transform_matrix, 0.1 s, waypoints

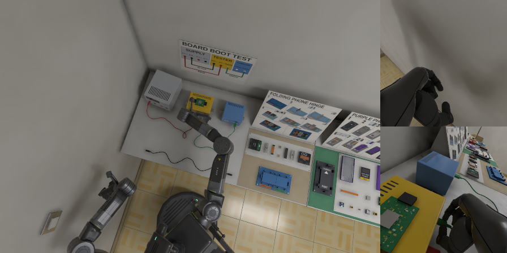R 468 -605 33, 13 -29 -95, -86 -51 4, 2, tips 17 34 106, 18 58 108, 6 45 62, -10 44 56, -22 42 51. L 525 96 178, 50 1 -87, 1 -100 -1, 14, tips 17 -26 107, 17 -67 108, 7 -43 74, -10 -40 66, -22 -39 60. Base. Camera 219 -235 1416, 19 -18 -97, -69 -72 0
right matrix: 0.491 -0.862 0.126 0.468 -0.814 -0.505 -0.287 -0.605 0.311 0.038 -0.950 0.033; gripper: 0.002; thumb: 0.017 0.034 0.106; index: 0.018 0.058 0.108; middle: 0.006 0.045 0.062; ring: -0.010 0.044 0.056; little: -0.022 0.042 0.051
left matrix: 0.867 0.006 0.499 0.525 0.002 -1.000 0.008 0.096 0.499 -0.006 -0.867 0.178; gripper: 0.014; thumb: 0.017 -0.026 0.107; index: 0.017 -0.067 0.108; middle: 0.007 -0.043 0.074; ring: -0.010 -0.040 0.066; little: -0.022 -0.039 0.060
base: 0.000 0.000 0.000

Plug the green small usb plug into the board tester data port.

right matrix: 0.482 -0.868 0.119 0.467 -0.821 -0.495 -0.285 -0.605 0.306 0.039 -0.951 0.033; gripper: 0.000; thumb: 0.018 0.040 0.103; index: 0.019 0.052 0.105; ring: -0.010 0.044 0.055; little: -0.022 0.042 0.050
left matrix: 0.867 0.008 0.498 0.525 0.004 -1.000 0.009 0.097 0.498 -0.006 -0.867 0.178; gripper: 0.015; thumb: 0.017 -0.026 0.108; ring: -0.010 -0.041 0.065; little: -0.021 -0.039 0.060
